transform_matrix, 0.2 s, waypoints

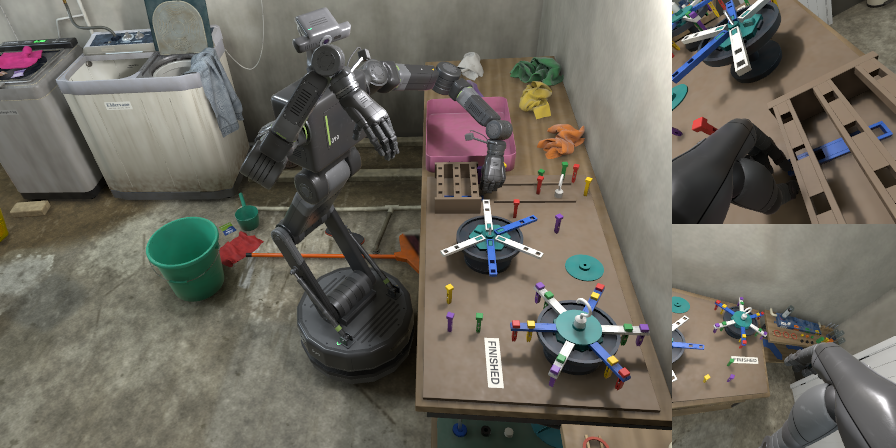R 433 -259 601, 0 0 -100, 100 0 0, 96, tips 15 -12 123, 21 106 124, 4 106 125, -13 107 122, -28 104 102. L 406 338 48, -25 -1 -97, -61 78 15, 4, tips 15 -33 125, 15 -60 126, 6 -43 74, -10 -40 66, -21 -39 60. Base. Camera 1181 -1107 1352, -55 51 -66, 74 66 -12
right matrix: 0.000 1.000 -0.002 0.433 1.000 0.000 0.002 -0.259 0.002 -0.002 -1.000 0.601; gripper: 0.096; thumb: 0.015 -0.012 0.123; index: 0.021 0.106 0.124; middle: 0.004 0.106 0.125; ring: -0.013 0.107 0.122; little: -0.028 0.104 0.102
left matrix: -0.751 -0.611 -0.252 0.406 -0.629 0.777 -0.011 0.338 0.203 0.151 -0.968 0.048; gripper: 0.004; thumb: 0.015 -0.033 0.125; index: 0.015 -0.060 0.126; middle: 0.006 -0.043 0.074; ring: -0.010 -0.040 0.066; little: -0.021 -0.039 0.060
base: 0.000 0.000 0.000

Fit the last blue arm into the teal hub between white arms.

right matrix: 0.000 1.000 -0.002 0.433 1.000 0.000 0.004 -0.259 0.004 -0.002 -1.000 0.601
left matrix: -0.753 -0.608 -0.252 0.406 -0.626 0.780 -0.010 0.337 0.202 0.150 -0.968 0.046; thumb: 0.014 -0.033 0.125; index: 0.015 -0.061 0.126; ring: -0.010 -0.041 0.065
